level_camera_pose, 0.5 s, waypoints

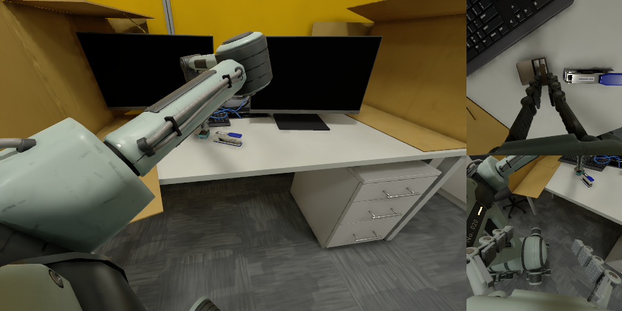R 235 92 80, -67 63 40, 69 32 65, 116. L -129 305 683, 3 98 19, 99 0 -16, 12. Camera 1108, 0 56 83, 100 0 0
R559523270433563540569532565116 L468576421503598519599500484012

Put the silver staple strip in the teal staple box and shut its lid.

L468581423503598520599500483008
